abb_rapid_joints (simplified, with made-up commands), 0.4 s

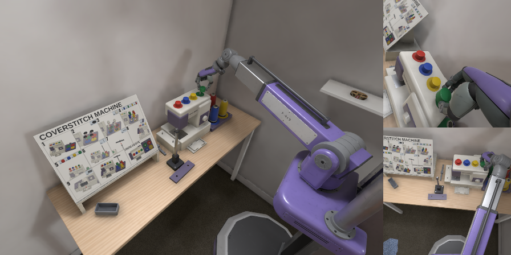R joints 21 99 150 26 -72 -45, 730 -167 328, 0 1 -100, 93 37 0, 25, tips 15 27 122, 24 68 123, 6 67 123, -8 28 64, -17 31 56. Torso joints 694. Base. Camera 203 705 921, 41 -63 -66, -79 -61 8
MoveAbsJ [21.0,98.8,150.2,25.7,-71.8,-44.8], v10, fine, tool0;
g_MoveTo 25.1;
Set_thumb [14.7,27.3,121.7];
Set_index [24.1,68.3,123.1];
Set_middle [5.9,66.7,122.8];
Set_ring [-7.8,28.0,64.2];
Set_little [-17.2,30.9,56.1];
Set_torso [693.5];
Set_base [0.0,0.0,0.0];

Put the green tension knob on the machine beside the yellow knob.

MoveAbsJ [21.2,97.2,170.8,24.4,-68.7,-43.1], v300, fine, tool0;
g_MoveTo 10.3;
Set_thumb [15.9,39.2,118.5];
Set_index [23.1,61.0,121.8];
Set_middle [5.5,60.6,120.4];
Set_ring [-7.9,28.0,63.3];
Set_little [-16.8,31.0,56.6];
Set_base [0.0,0.1,0.0];
